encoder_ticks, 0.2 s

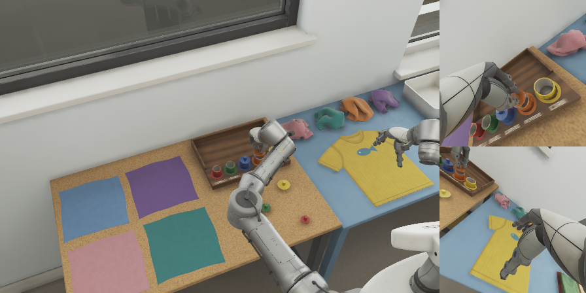R joints 43 71 -12 135 69 -100 58, 549 -331 207, 0 0 -100, 100 0 0, 104, tips 9 -10 133, 25 112 135, 7 113 135, -11 113 131. L joints 88 31 -79 71 61 -66 65, 839 50 102, 0 0 -100, -100 0 0, 4, tips 17 -41 134, 26 -62 135, 6 -61 135, -11 -46 60. Torso joints 562. Base. Camera -161 619 1338, 64 -25 -73, -38 -93 -2
2532,2859,1907,3589,2830,908,2712,104,9,-10,133,25,112,135,7,113,135,-11,113,131,3047,2404,1152,2852,2740,1295,2783,4,17,-41,134,26,-62,135,6,-61,135,-11,-46,60,562,0,0,2048

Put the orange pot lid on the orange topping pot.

2532,2859,1907,3589,2830,908,2712,104,9,-10,133,25,112,135,7,113,135,-11,113,131,3044,2402,1151,2850,2737,1297,2784,0,16,-54,129,24,-53,132,6,-56,132,-11,-46,61,562,0,0,2048
